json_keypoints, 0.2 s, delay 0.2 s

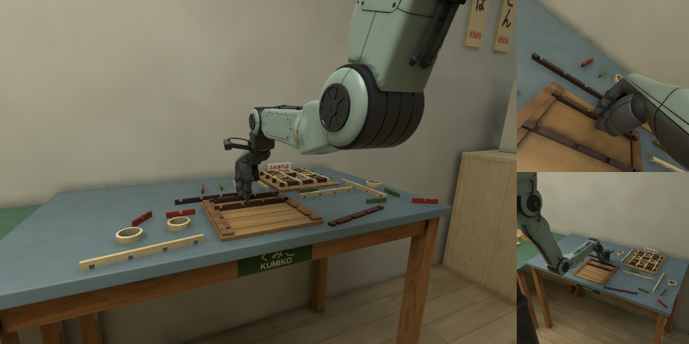R 671 128 34, 4 1 -100, 99 15 4, 7, tips 19 42 149, 31 67 151, 8 69 150, -13 51 71. Base. Camera -103 214 278, 96 -16 -22, -16 -99 0
{"arm": {"points": [666.4, 127.1, 153.5, 657.1, 126.1, 33.1, 684.1, 130.2, 34.1], "thumb": [18.6, 41.9, 149.3], "index": [31.3, 67.4, 150.8], "middle": [8.2, 69.1, 150.3], "ring": [-13.5, 50.7, 71.2]}, "base": [0.0, 0.0, 0.000]}

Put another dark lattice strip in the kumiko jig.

{"arm": {"points": [666.2, 127.1, 155.2, 651.0, 125.2, 34.6, 690.1, 131.2, 36.1], "thumb": [19.1, 36.4, 149.4], "index": [31.3, 75.5, 150.8], "middle": [8.2, 75.3, 150.3], "ring": [-13.5, 49.0, 76.9]}}
